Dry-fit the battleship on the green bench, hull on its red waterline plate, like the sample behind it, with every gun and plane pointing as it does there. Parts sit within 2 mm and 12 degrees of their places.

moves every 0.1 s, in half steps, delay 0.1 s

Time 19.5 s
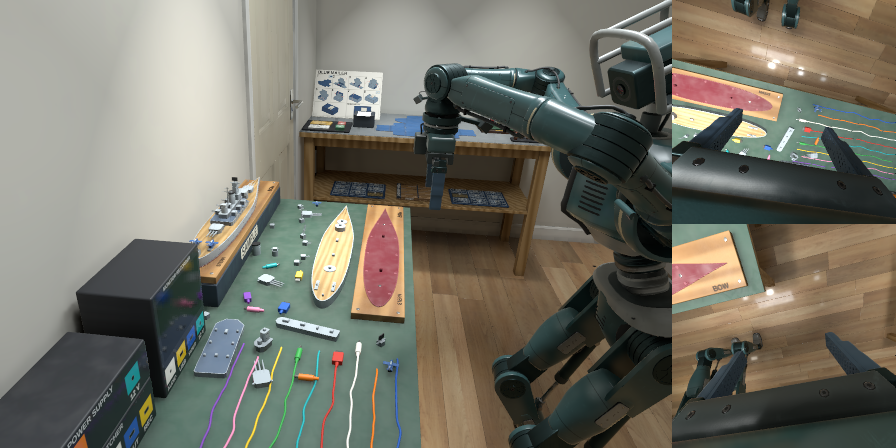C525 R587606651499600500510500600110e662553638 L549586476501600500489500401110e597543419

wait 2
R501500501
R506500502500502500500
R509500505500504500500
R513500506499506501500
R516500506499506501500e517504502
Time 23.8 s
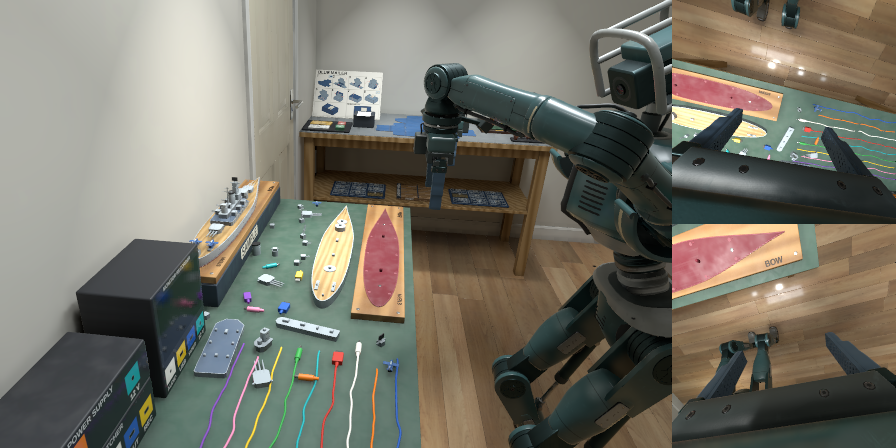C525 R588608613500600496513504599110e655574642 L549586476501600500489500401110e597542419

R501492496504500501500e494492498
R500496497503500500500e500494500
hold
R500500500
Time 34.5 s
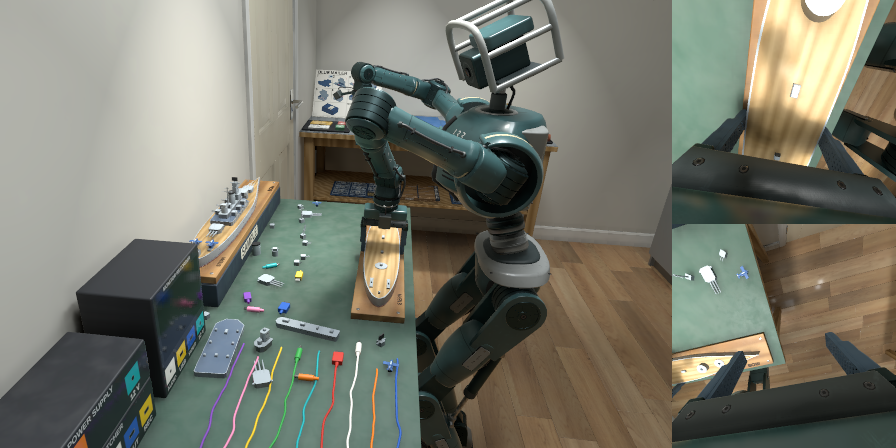C525 R522606659500600500512500599110e587572688 L535655549500600500599500488094e518550495

L500500500500500500510
L500500500500500500508
hold
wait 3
L500474500
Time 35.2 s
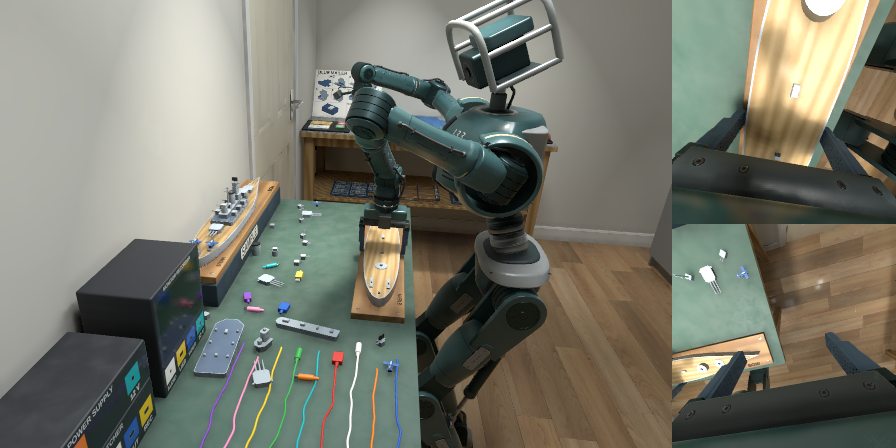C525 R522606659500600500512500599110e587572688 L535655549500600500599500488102e518550495

L497446495
L480424474497506500500
L459420450492512501460
L439428430489516501460
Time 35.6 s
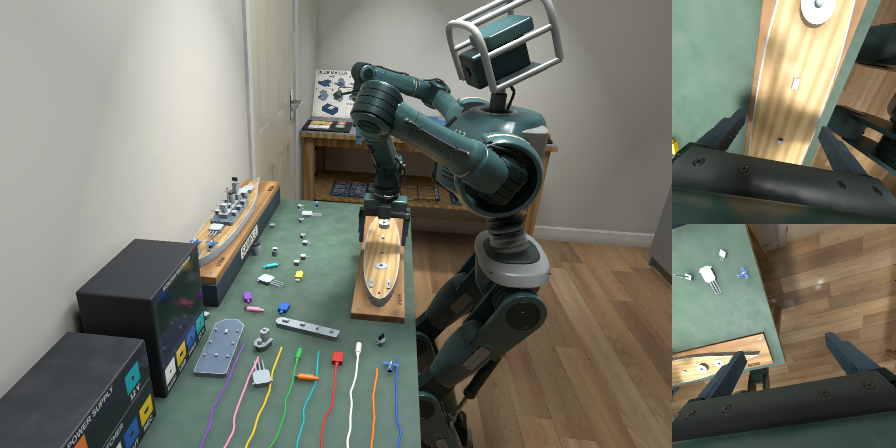C525 R522606659500600500512500599110e587572688 L534646547500600499599500487102e521545489

L428442418487518502460
L422454410486518504460e538492421
L421458408485520505460e535498430
L419460407485520505460e528520429
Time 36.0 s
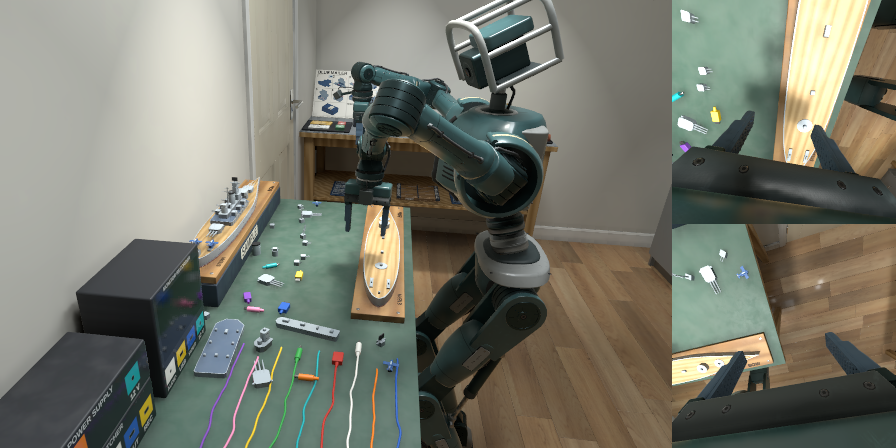C525 R522606659500600500512500599110e587572688 L520633531498600492597500475075e529541470

L416460407485520505460e524530433
L416462407485520505467e522536439
L418460409483520507500e523526450
L418460409485520508500
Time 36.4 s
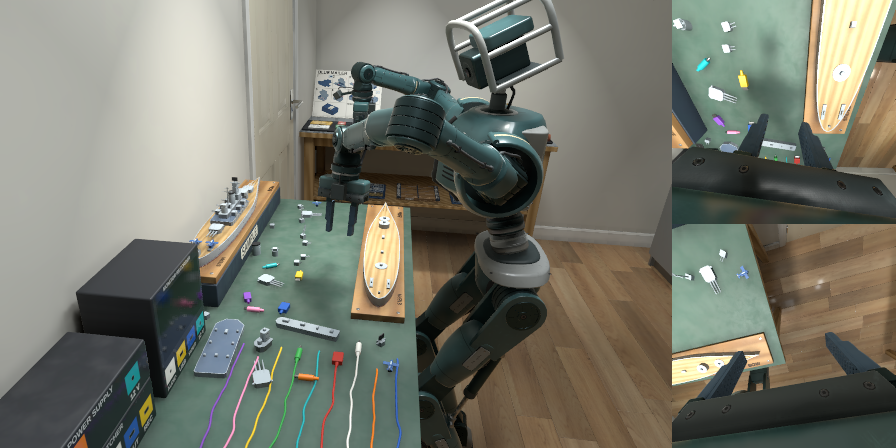C525 R522606659500600500512500599110e587572688 L503624512493598483592500461039e535546455

L416458407485520508500e519522463
L416458407485520508500e515524468
L416460407486520509500e516516476
L417458410486520509500
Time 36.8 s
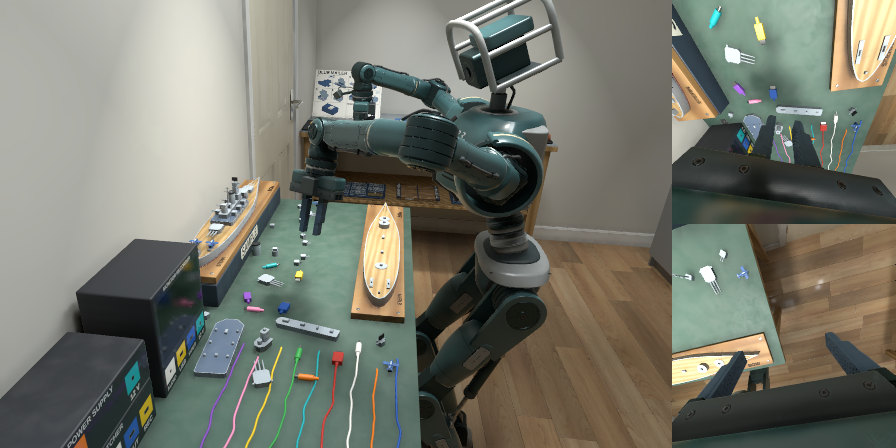C525 R522606659500600500512500599110e587572688 L486616493485596475586500448024e539551447

L417458410486520509500
L417458410488520511500
L417458410488520511500
L415458412488520511500
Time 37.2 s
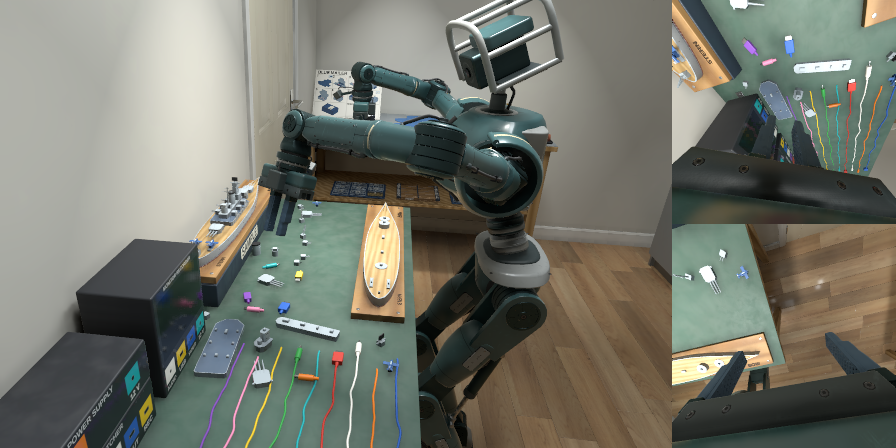C525 R522606659500600500512500599110e587572688 L469607474476592470577500437024e542553444

L415460412488520511500e495498506
L415464412489520512500e491498508
L420474418489520512500
L447518448492514509500
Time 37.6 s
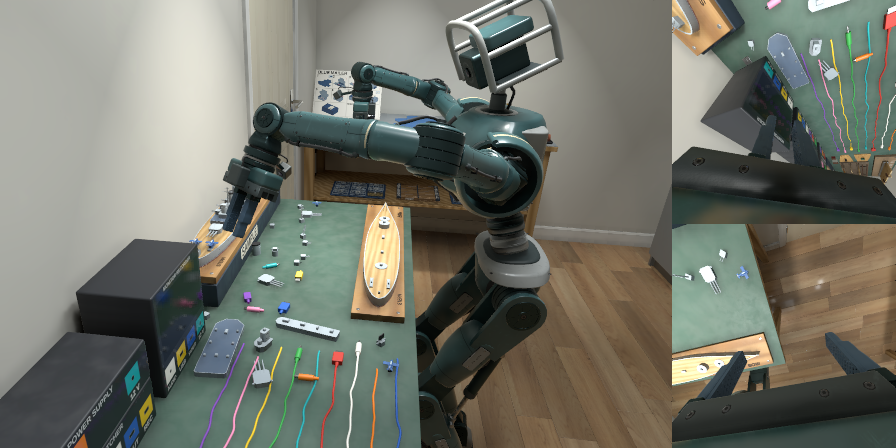C525 R522606659500600500512500599110e587572688 L452599455465588467568500427024e541553444

L476564482e491542489
L494590500
L497594503
L500594503
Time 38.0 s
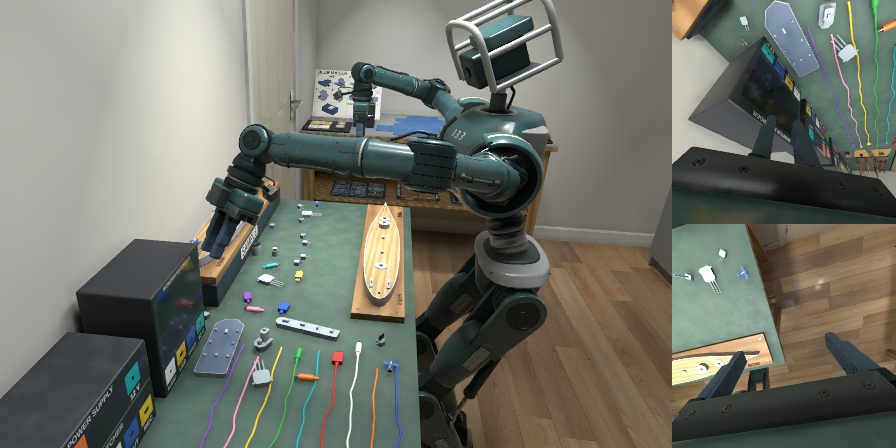C525 R522606659500600500512500599110e587572688 L445609448460586467563499423024e539560443

L501594501
L500592500
L500592500
L500592500e489542501
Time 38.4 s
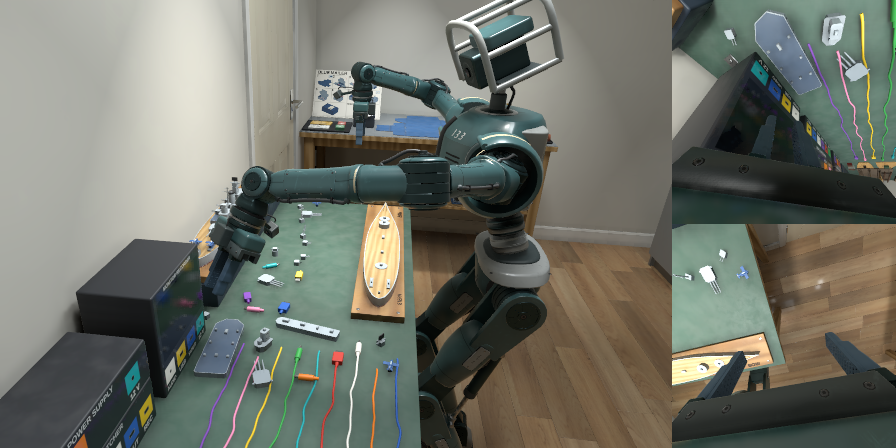C525 R522606659500600500512500599110e587572688 L445628448460585467563500423024e537567442

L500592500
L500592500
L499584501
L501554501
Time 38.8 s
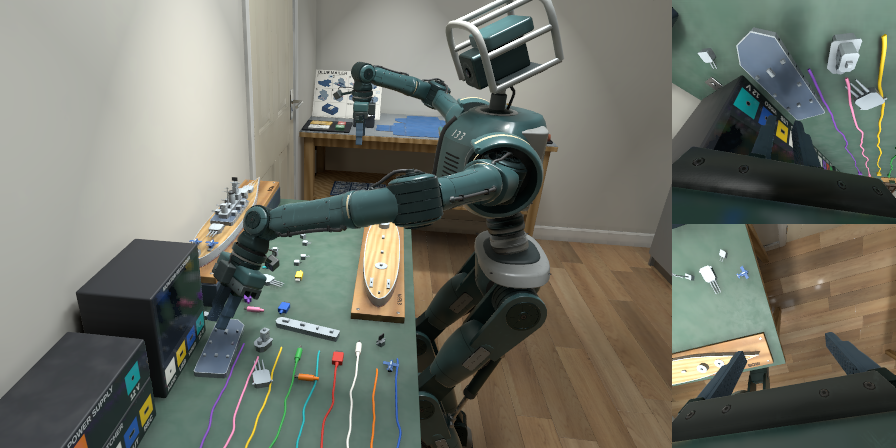C525 R522606659500600500512500599110e587572688 L445647448460585467563500423024e534575443

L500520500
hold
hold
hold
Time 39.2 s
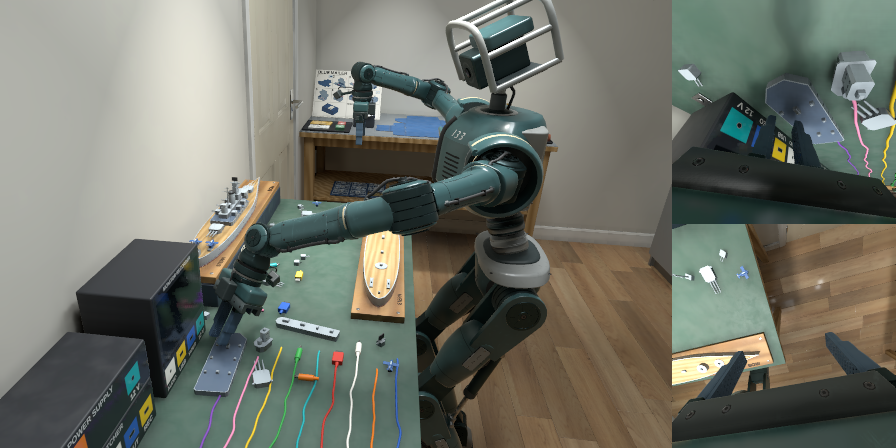C525 R522606659500600500512500599110e587572688 L445654448460585467563500423024e533578444

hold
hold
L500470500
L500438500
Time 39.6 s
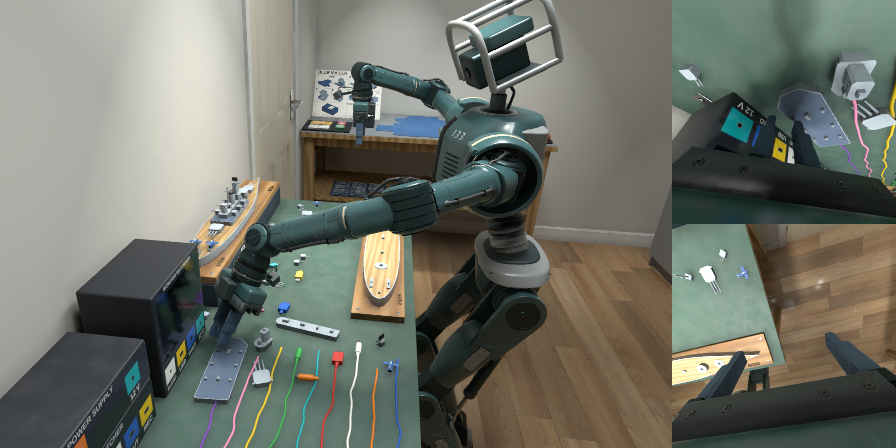C525 R522606659500600500512500599110e587572688 L445654449460585467563500422024e533578444

L500406500
L500394500
L500384500
L500384500e511456499
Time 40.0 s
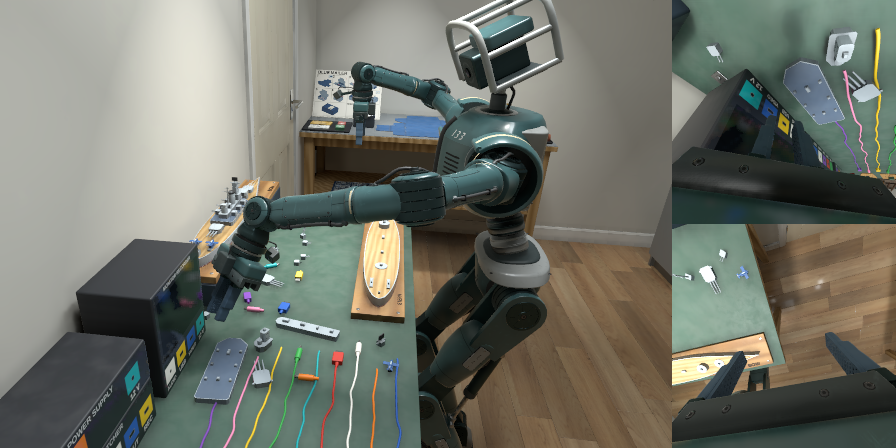C525 R522606659500600500512500599110e587572688 L445637449459585467563500422024e536572442

L500384500e510452504
L500388500e505460507
L500402500
L500422500
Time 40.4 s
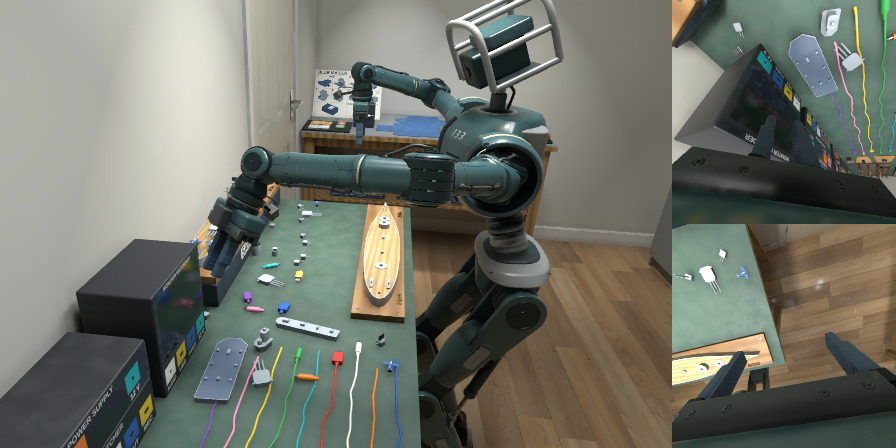C525 R522606659500600500512500599110e587572688 L445613449460585467563500422024e539563442

L500456500
hold
hold
hold
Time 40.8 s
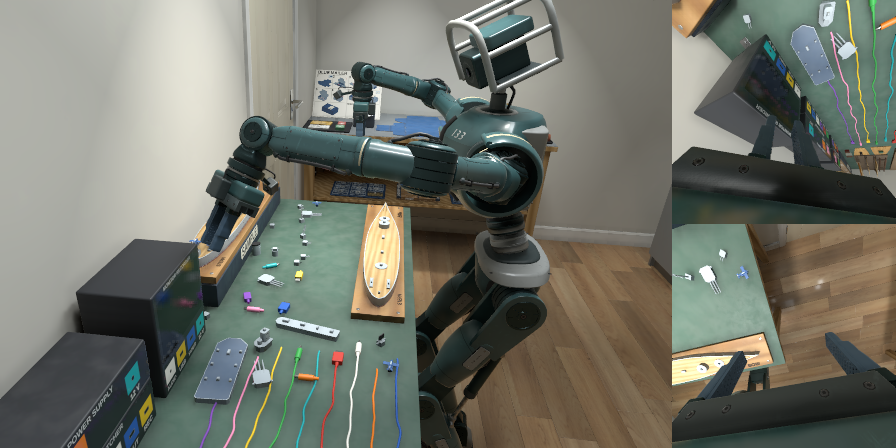C525 R522606659500600500512500599110e587572688 L445602449460585467563500422024e539560443

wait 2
B500502500
B500507500
B499512500
B499517500
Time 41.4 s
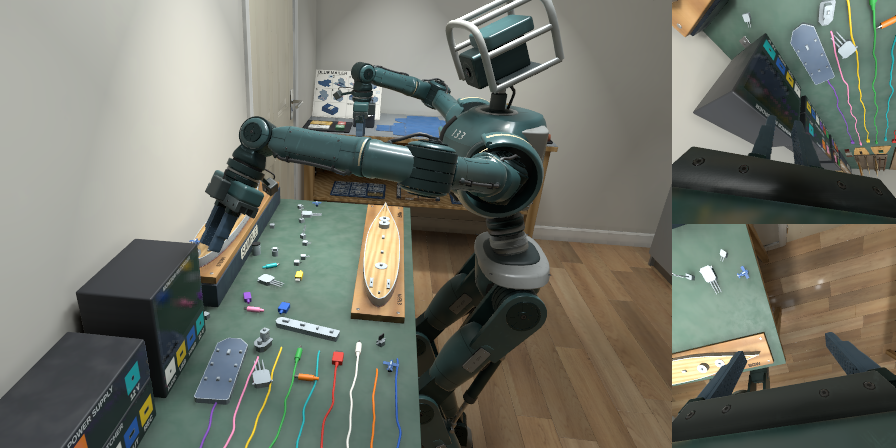C525 R522606658500600499512501599110e587572687 L445602448460585467563500422024e539560442

B498521500
B498525500
B498528500
B498532500
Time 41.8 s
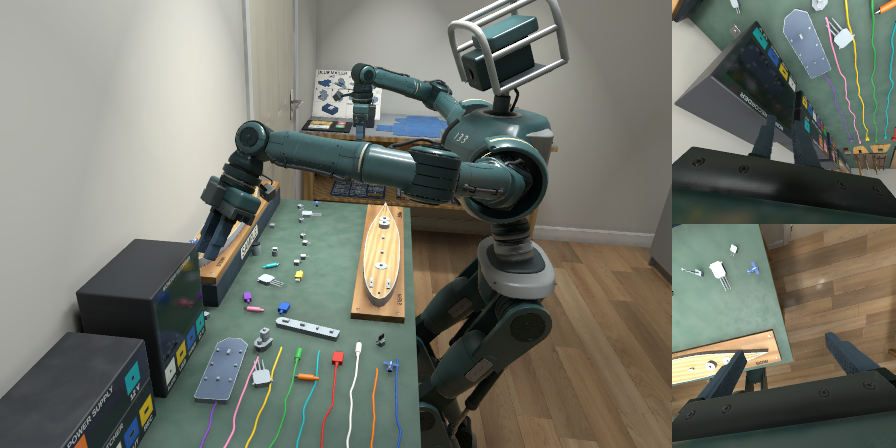C525 R522606649500600500512500599110e587572679 L445603439460585467563500422024e538560434

B498535500
B498537500
B498538500
B498539500
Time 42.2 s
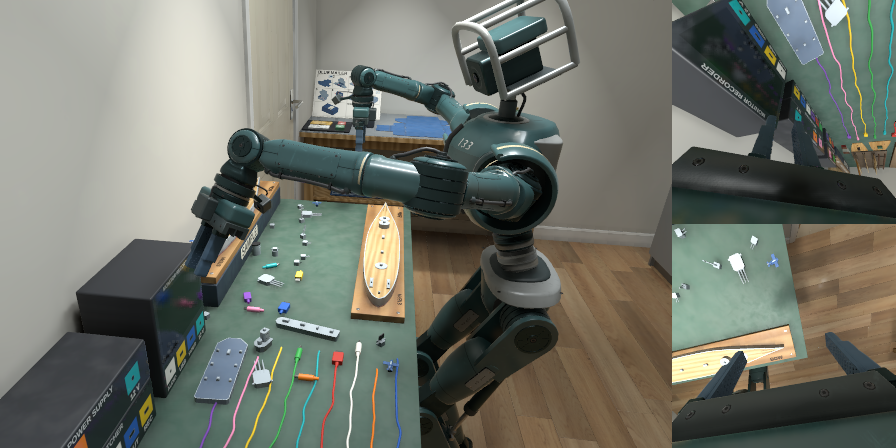C525 R521606635500600500512500599110e586572665 L444603425460585467563500423024e538560420

B497539500
B497538500
B497537500
B498536500
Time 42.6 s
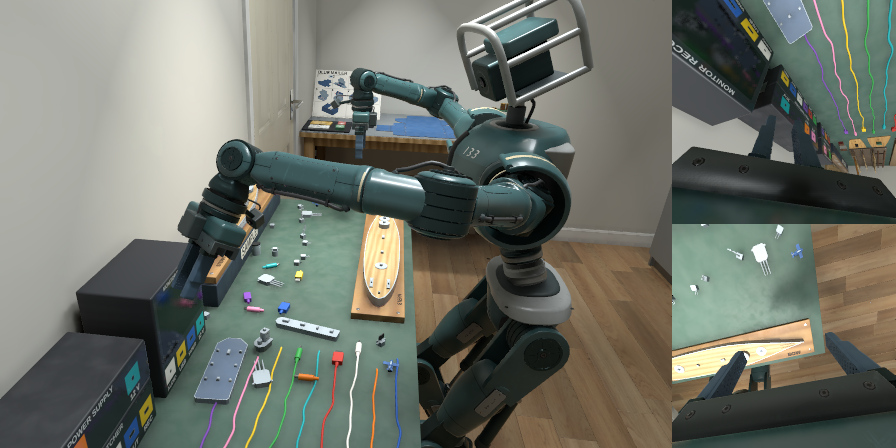C525 R521606619500600500512500599110e586572649 L444603409460585467563500423024e537560403

B498534500
B498531500
B498527500
B499523500
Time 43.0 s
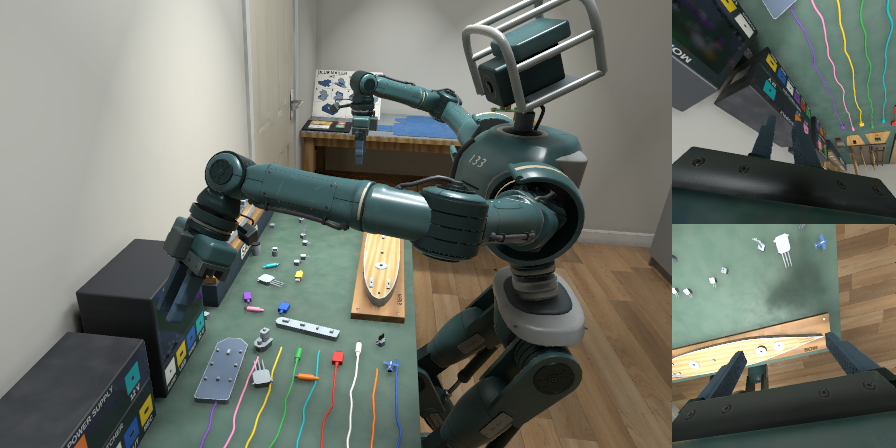C525 R520606604500600500512500599110e585572634 L443603394460585467563500423024e537560389

B499520500
B499515500
B499510500
B500505500
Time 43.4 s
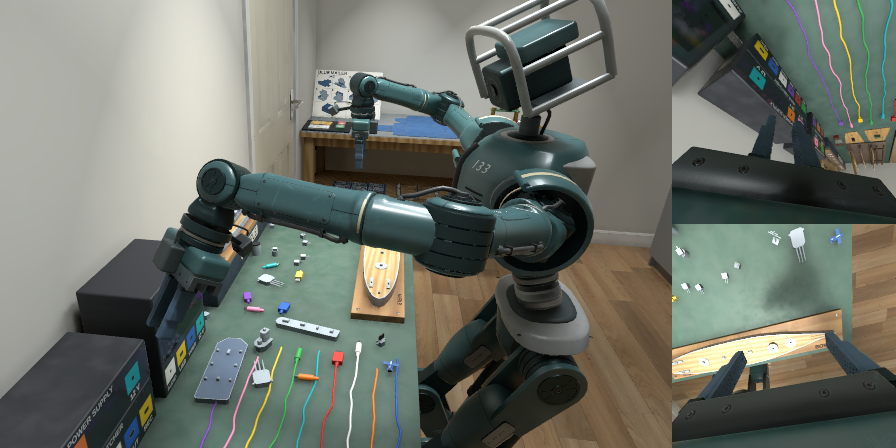C525 R519606596500600500512500599110e585572626 L443603386460585467563500422024e536560380

hold
hold
hold
hold
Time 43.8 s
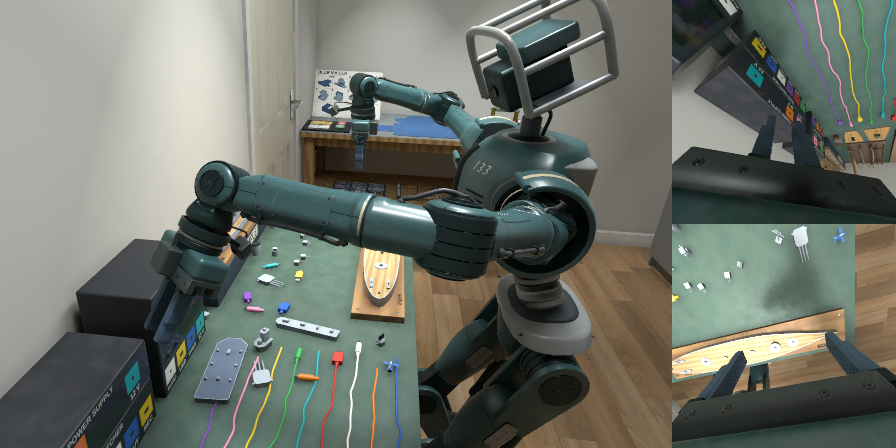C525 R519606595500600500512500599110e585572625 L442603385460585467563500422024e536560379

hold
L503488521504492496540
L509478548509480490540
L513492581516466485540
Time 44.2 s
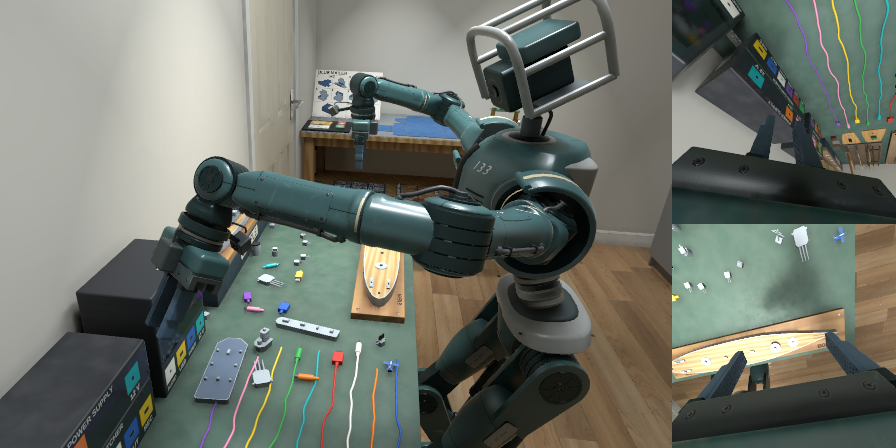C525 R519606595500600500512500599110e585572625 L443601387463587467566500425031e535560380

L518520604523456480538
L518540615526452480500
L517546617527452481500
L517550617529452486500
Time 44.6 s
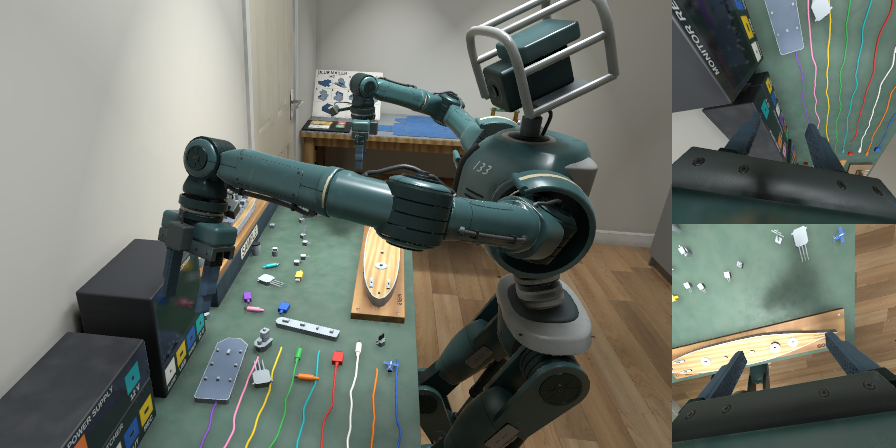C525 R519606595500600500512500599110e585572625 L446605409484595473586500449067e526558392

L515556612529454488500
L512570601526460491500e475524534
L510586589524466494500e480532522
L508598569520472496500
